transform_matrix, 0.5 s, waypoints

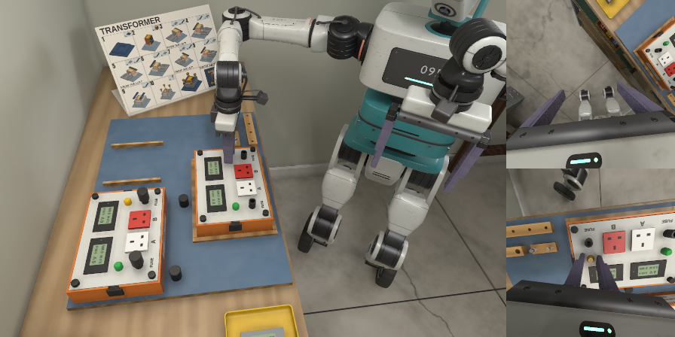R 377 -423 84, 0 0 -100, 94 34 0, 28. L 440 22 293, 0 0 -100, 0 -100 0, 128. Base. Camera 1001 -63 771, -63 -29 -72, -45 89 4
right matrix: -0.342 0.940 0.001 0.377 0.940 0.342 0.000 -0.423 0.000 0.001 -1.000 0.084; gripper: 0.028
left matrix: 1.000 0.002 0.002 0.440 0.002 -1.000 -0.001 0.022 0.002 0.001 -1.000 0.293; gripper: 0.128
base: 0.000 0.000 0.000

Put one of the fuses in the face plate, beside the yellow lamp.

right matrix: -0.340 0.940 0.000 0.362 0.940 0.340 -0.004 -0.430 -0.004 -0.002 -1.000 0.115; gripper: 0.031
left matrix: 1.000 0.002 0.001 0.440 0.002 -1.000 -0.001 0.022 0.001 0.001 -1.000 0.293
base: 0.000 0.000 0.001
